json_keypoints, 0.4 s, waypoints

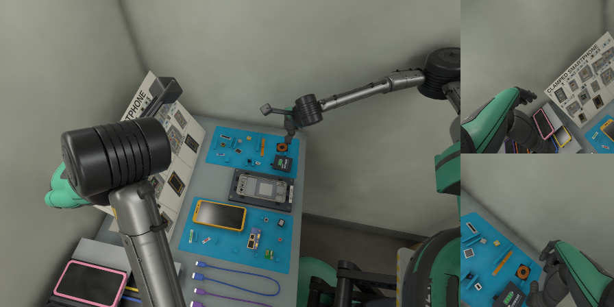R 391 -417 951, 0 10 -99, 25 -96 -10, 27, tips 16 18 106, 16 76 108, 7 43 75, -10 40 66, -21 39 60. L 603 40 1254, 0 0 -100, -100 0 0, 96, tips 15 12 123, 21 -106 124, 4 -106 125, -13 -107 122, -28 -104 102. Base. Camera 377 127 1617, 20 -51 -84, -94 -35 -1
{"right": {"points": [391.9, -429.0, 1070.7, 385.7, -394.2, 953.6, 397.2, -439.2, 949.0], "thumb": [15.9, 18.0, 106.3], "index": [16.5, 76.1, 107.6], "middle": [6.6, 43.3, 74.5], "ring": [-9.5, 40.3, 66.3], "little": [-21.1, 39.1, 59.8]}, "left": {"points": [603.5, 39.8, 1373.7, 545.1, 39.8, 1253.9, 661.1, 39.8, 1253.5], "thumb": [15.1, 12.0, 123.1], "index": [21.1, -105.7, 124.2], "middle": [4.0, -106.2, 125.3], "ring": [-12.5, -106.9, 121.5], "little": [-28.1, -104.4, 102.2]}, "base": [0.0, 0.0, 0.000]}

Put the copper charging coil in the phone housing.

{"right": {"points": [385.6, -441.8, 972.8, 379.7, -406.5, 855.9, 390.2, -452.0, 851.0], "thumb": [16.3, 18.9, 106.3], "index": [16.5, 74.6, 107.6], "middle": [6.1, 43.3, 74.3], "ring": [-9.7, 40.6, 66.2], "little": [-20.9, 39.1, 60.1]}, "left": {"points": [603.7, 39.7, 1373.5, 545.3, 39.7, 1253.8, 661.3, 39.7, 1253.3]}}
